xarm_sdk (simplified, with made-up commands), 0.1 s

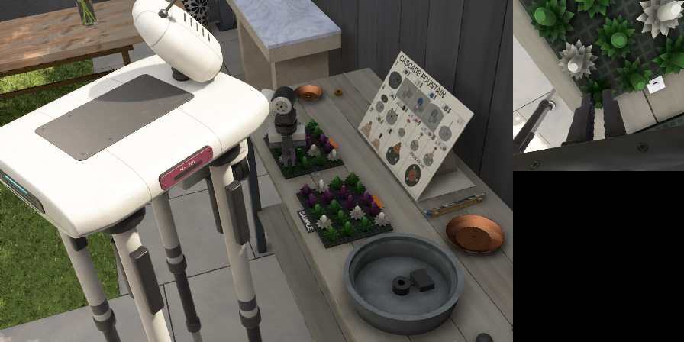R 539 54 867, 0 0 -100, 69 -72 0, 12. Base. Camera -524 -981 1959, 53 60 -60, 69 -72 -10
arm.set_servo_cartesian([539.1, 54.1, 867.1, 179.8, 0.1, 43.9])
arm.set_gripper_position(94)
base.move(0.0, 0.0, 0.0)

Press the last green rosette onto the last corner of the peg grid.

arm.set_servo_cartesian([539.2, 54.1, 861.1, 179.9, 0.4, 43.8])
arm.set_gripper_position(1)
base.move(-0.1, 0.0, 0.0)
